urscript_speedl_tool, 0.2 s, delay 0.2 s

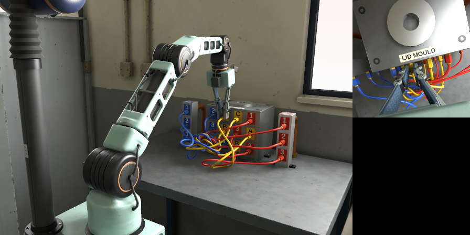R 189 290 1322, 11 98 15, 83 0 -56, 15. Base. Camera 474, 0 23 97, 100 0 0

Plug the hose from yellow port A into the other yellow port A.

speedl(in_tool([-0.031, 0.002, -0.005, 0.00, 0.00, 0.00]), a=5)
rq_move(255)
set_base([0.002, 0.000, 0.00])
